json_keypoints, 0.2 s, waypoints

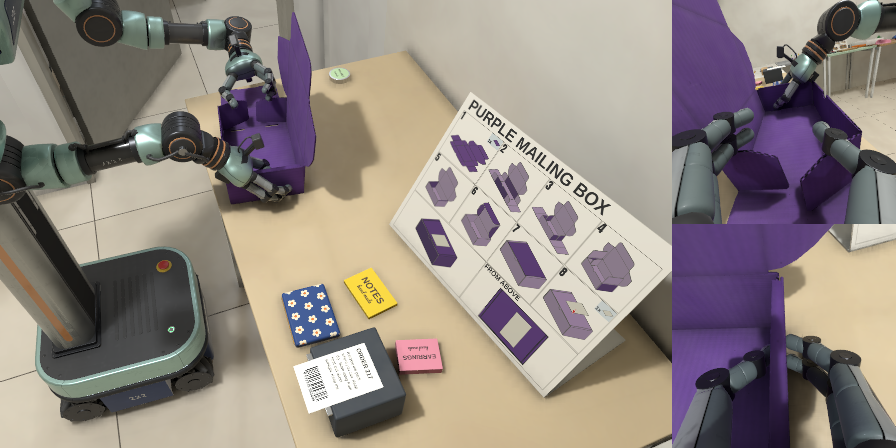R 497 -219 826, 71 -8 -70, -8 -100 3, 6, tips 0 -15 145, 12 8 146, -12 8 146. L 485 20 888, -6 -99 -9, -97 8 -23, 61, tips 0 39 145, 12 -39 146, -12 -40 147. Base. Camera 384 -1003 1623, 18 62 -76, 96 -29 -1
{"right": {"points": [411.4, -209.6, 910.3, 497.5, -205.9, 825.8, 495.6, -231.7, 826.6], "thumb": [0.0, -15.1, 144.5], "index": [11.5, 8.2, 146.0], "middle": [-11.5, 7.6, 145.7]}, "left": {"points": [492.3, 139.6, 899.5, 445.5, 23.6, 879.1, 524.2, 17.0, 897.4], "thumb": [0.0, 38.8, 145.3], "index": [11.5, -39.0, 146.4], "middle": [-11.5, -39.7, 147.2]}, "base": [0.0, 0.0, 0.000]}

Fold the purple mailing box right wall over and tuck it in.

{"right": {"points": [408.4, -211.4, 901.4, 498.4, -203.7, 821.1, 496.1, -232.6, 821.1], "thumb": [0.0, -17.1, 144.5], "index": [11.5, 10.2, 146.0], "middle": [-11.5, 9.6, 145.7]}, "left": {"points": [491.8, 138.1, 890.4, 441.3, 22.3, 868.7, 528.2, 15.2, 889.8], "thumb": [0.0, 47.8, 145.3], "index": [11.5, -39.3, 146.5], "middle": [-11.5, -39.5, 147.2]}, "base": [-0.1, 0.1, 0.000]}
